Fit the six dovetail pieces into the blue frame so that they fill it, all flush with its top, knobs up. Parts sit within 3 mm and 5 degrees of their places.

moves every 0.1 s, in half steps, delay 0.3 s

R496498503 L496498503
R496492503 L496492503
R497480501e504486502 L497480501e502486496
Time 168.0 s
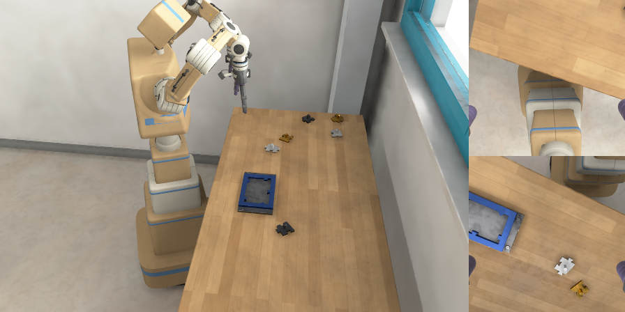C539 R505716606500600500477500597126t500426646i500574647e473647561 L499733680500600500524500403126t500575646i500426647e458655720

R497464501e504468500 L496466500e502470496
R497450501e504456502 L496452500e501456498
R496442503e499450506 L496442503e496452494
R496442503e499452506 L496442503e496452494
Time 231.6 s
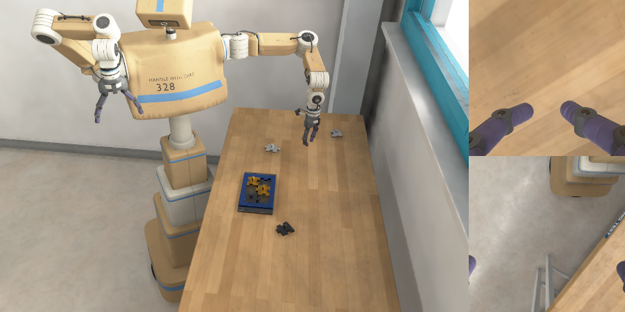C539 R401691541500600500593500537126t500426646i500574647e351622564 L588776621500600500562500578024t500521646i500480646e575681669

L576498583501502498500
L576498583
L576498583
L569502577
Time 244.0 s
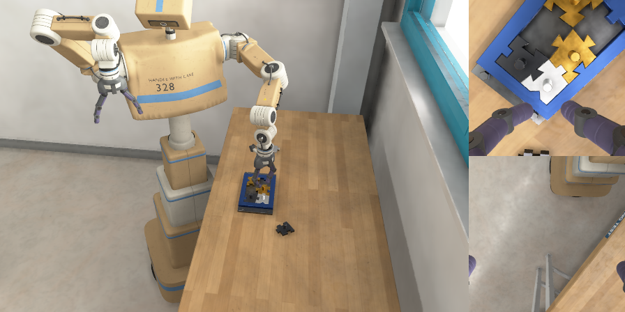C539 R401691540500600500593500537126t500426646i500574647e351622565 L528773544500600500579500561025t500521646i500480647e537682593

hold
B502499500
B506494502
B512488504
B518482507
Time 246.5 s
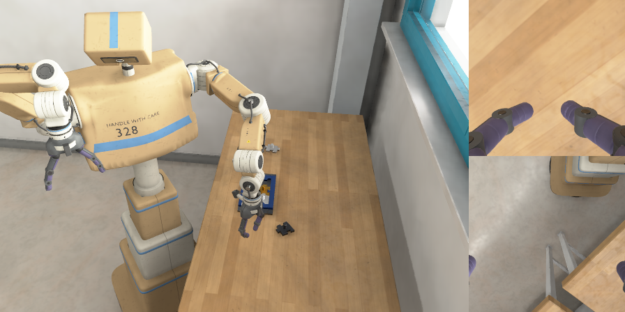C539 R388691460500600501586500550126t500426646i500574647e336622477 L513773481500600500570500572025t500521646i500480647e516681532

hold
L503498504
L506498510
L520500518
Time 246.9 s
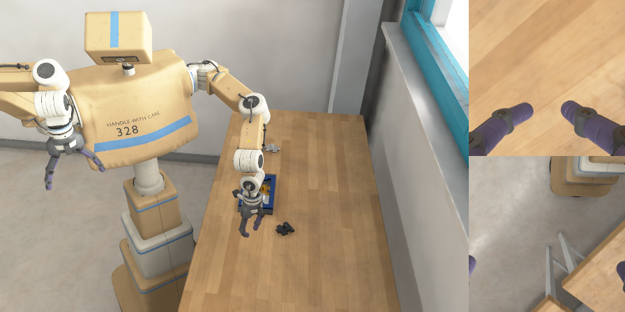C539 R388691460500600500586500550126t500426646i500574647e336622477 L513773481500600500570500572025t500521646i500480647e515682531

L533504529
L554508541500502500500
L566512552
L576514559500502500500
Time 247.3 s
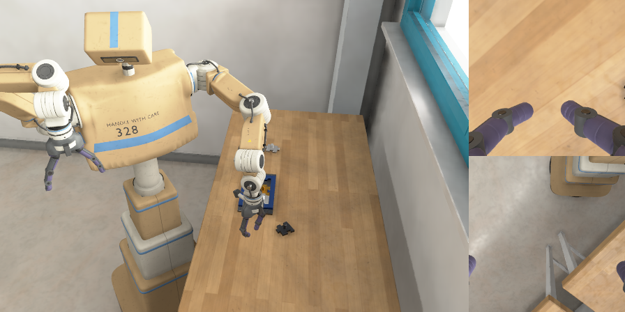C539 R388691460500600500586500550126t500426646i500574647e336622477 L516773483500600500570500572025t500521646i500480647e519682534

L581516563500502500500
L578514559
L572512554500502500500
L558510545
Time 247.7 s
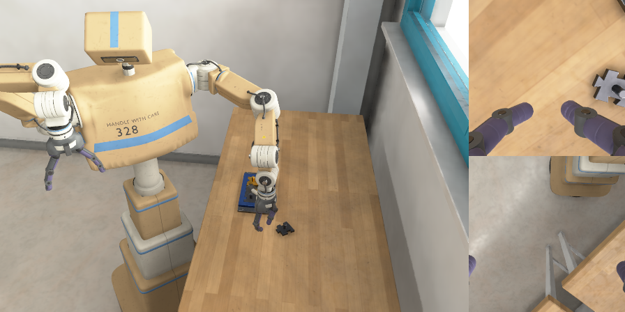C539 R389691460500600500586500550126t500426646i500574647e336622477 L530776493500600500571500571025t500521646i500480647e529683544

L543506536
L524502520
L511500510
hold
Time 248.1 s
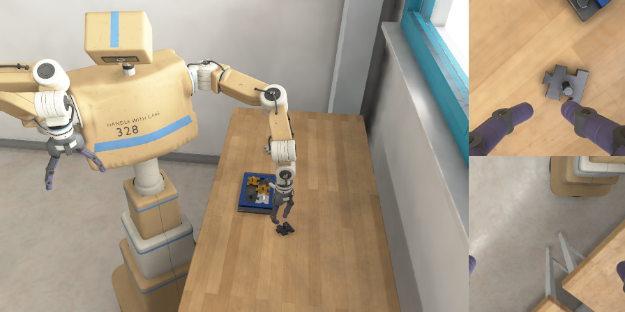C539 R389691460500600500586500550126t500426646i500574647e336622477 L544779503500600500572500570025t500521646i500480647e534684551

hold
hold
hold
hold
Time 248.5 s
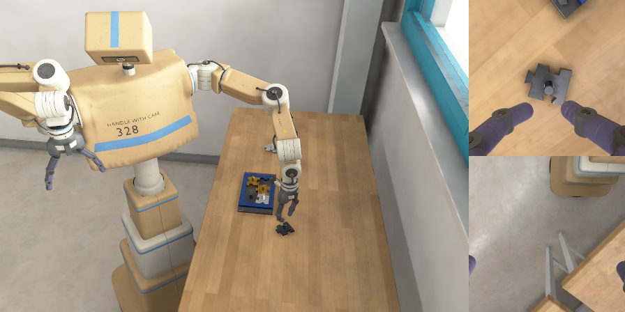C539 R389691460500600500586500550126t500426646i500574647e336622477 L546780505500600500572500570025t500521646i500480647e535684552

L496496500
hold
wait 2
L498502504t500497499i500504499
L498508504t500493498i500510497
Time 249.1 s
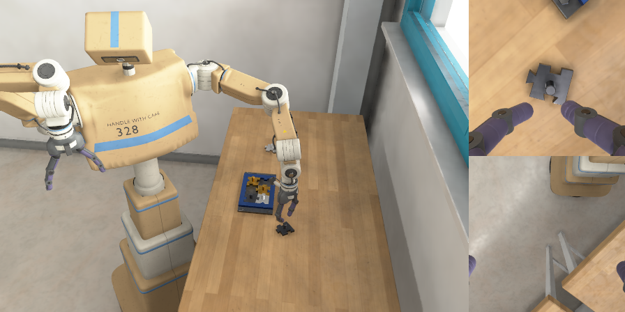C539 R389691460500600500586500550126t500426646i500574647e336622477 L546780505500600500572500570025t500521646i500480647e535684552

L499526506t500497499i500504499
L498540508t500494498i500508497
L498550508t500502501i500496501
L499546506
L498532504498502499500i500495502
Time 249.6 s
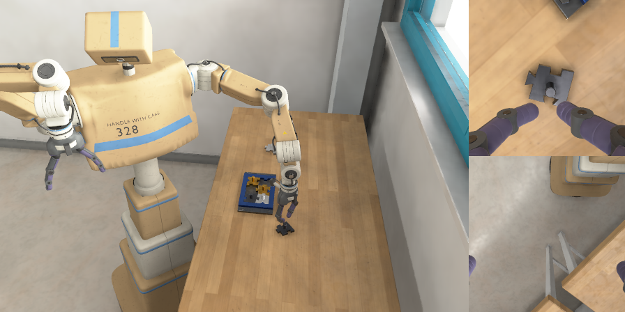C539 R389691460500600500586500550126t500426646i500574647e336622477 L546784505500600500572500570014t500517645i500486645e534687551

L499516502
L499504502
L498500504
hold
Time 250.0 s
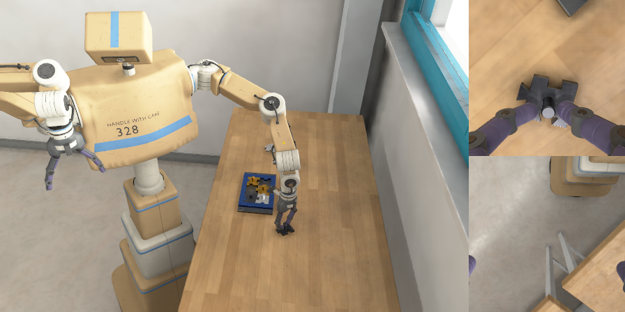C539 R389691460500600500586500550126t500426646i500574647e336622477 L546792506500600500572500569019t500518646i500483646e532692550

hold
Lt500496500i500504500
hold
Lt500496500i500504500
Lt500496500i500504500
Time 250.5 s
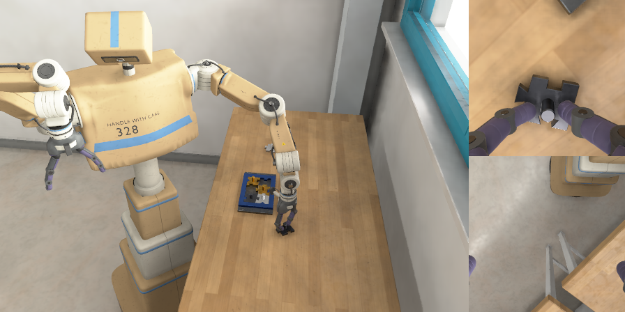C539 R389691460500600500586500550126t500426646i500574647e336622477 L546793506500600500572500569018t500518646i500483646e532693550

Lt500501500i500504500
Li500505500
Lt500495498i500507497
Lt500484494i500519491
Lt500476489i500530482
Lt500476488i500532480
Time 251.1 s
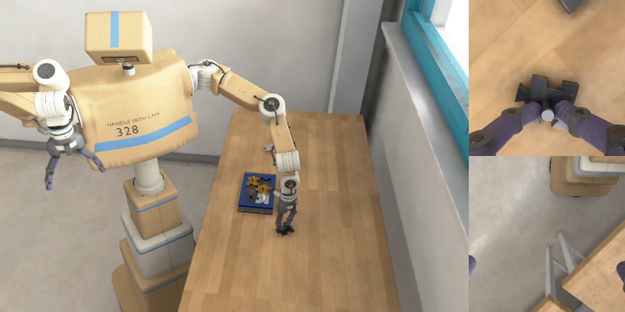C539 R389691460500600500586500550126t500426646i500574647e336622477 L546793506500600500572500569008t500514646i500489646e532693550

Lt500476487i500533479
L496490503t500477488
L496480503
L497460507500502500500e509466504
L494442517500508500500e519454520
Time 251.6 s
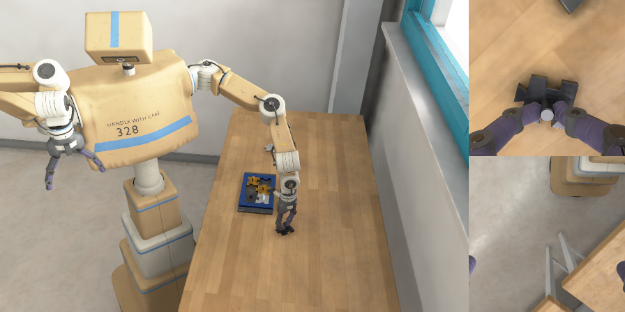C539 R389691460500600500586500550126t500426646i500574647e336622477 L546793506500600500572500569006t500512645i500489646e532692550

L490428535500516500500
L485432555500522500500
L480450579502524501500
L477472595502526501500
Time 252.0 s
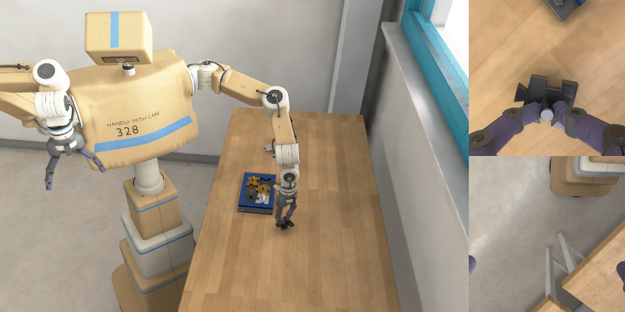C539 R389691460500600500586500550126t500426646i500574647e336622477 L545783509501600499576500565006t500512645i500489646e537684556

L474486605501526503500
L473494607501526503500
L473496609502528501500
L473496609502528501500e510496591
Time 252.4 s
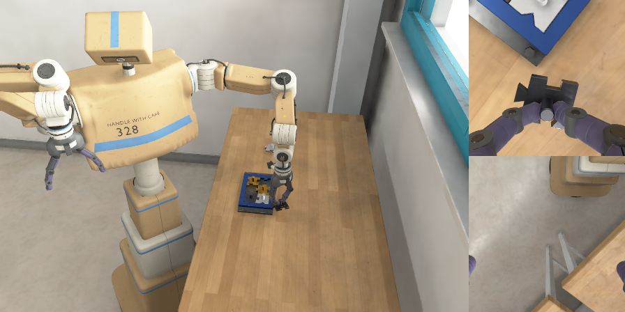C539 R389691460500600500586500550126t500426646i500574647e336622477 L541776527501600499586500551006t500512645i500489646e544679574

L473496609502526501500e503498592
L472498604500526500500e495504593
L473502598500526500500
L476506584502526501500
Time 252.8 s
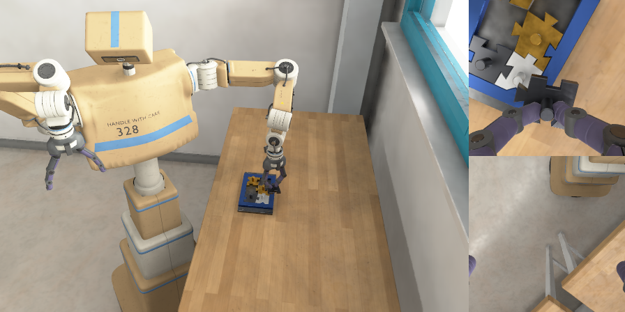C539 R389691460500600500586500550126t500426646i500574647e336622477 L536776549500600499594500533006t500512645i500489646e546679594

L482518565502522501500
L488530543502518501500
L493536523500512500500
L495536511500506500500
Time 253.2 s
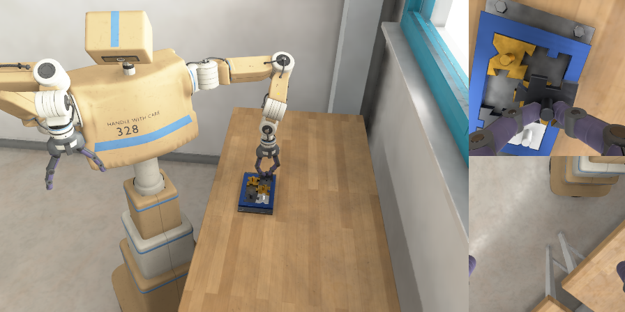C539 R389691461500600500586500550126t500426646i500574647e336622477 L531778566500600499599500516006t500512645i500489646e543681611

L496526503
L497512501
hold
hold
